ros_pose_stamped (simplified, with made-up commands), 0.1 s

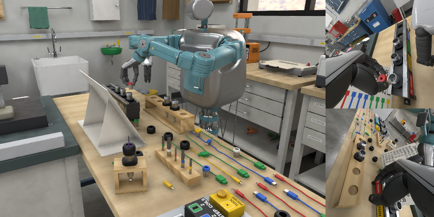R 420 -31 185, 1 -1 -100, 50 86 0, 38, tips 15 20 124, 24 74 126, 6 74 125. L 551 35 195, -1 0 -100, -62 78 0, 16, tips 15 -31 124, 24 -62 126, 6 -63 125. Base. Camera 1049 1247 521, -46 -82 -34, -87 49 0
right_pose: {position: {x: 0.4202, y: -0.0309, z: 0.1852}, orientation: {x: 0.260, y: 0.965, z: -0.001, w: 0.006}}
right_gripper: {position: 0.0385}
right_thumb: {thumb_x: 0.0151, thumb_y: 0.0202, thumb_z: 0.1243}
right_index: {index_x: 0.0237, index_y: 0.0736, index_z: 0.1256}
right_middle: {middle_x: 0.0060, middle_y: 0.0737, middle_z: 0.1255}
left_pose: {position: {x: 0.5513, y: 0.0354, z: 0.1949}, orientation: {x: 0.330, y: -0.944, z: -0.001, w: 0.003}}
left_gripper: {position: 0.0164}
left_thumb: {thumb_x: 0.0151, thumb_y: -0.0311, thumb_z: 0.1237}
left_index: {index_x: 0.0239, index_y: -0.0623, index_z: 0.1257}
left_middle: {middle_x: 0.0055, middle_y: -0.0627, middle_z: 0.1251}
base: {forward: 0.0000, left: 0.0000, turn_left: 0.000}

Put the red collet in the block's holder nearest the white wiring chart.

right_pose: {position: {x: 0.3975, y: -0.0252, z: 0.1722}, orientation: {x: 0.184, y: 0.983, z: 0.000, w: 0.001}}
right_gripper: {position: 0.0391}
right_thumb: {thumb_x: 0.0151, thumb_y: 0.0201, thumb_z: 0.1243}
right_index: {index_x: 0.0237, index_y: 0.0737, index_z: 0.1256}
left_pose: {position: {x: 0.5531, y: 0.0193, z: 0.1909}, orientation: {x: 0.301, y: -0.954, z: 0.001, w: -0.001}}
left_gripper: {position: 0.0016}
left_thumb: {thumb_x: 0.0173, thumb_y: -0.0546, thumb_z: 0.1148}
left_index: {index_x: 0.0217, index_y: -0.0491, index_z: 0.1214}
left_middle: {middle_x: 0.0060, middle_y: -0.0520, middle_z: 0.1207}
base: {forward: 0.0000, left: 0.0001, turn_left: 0.000}
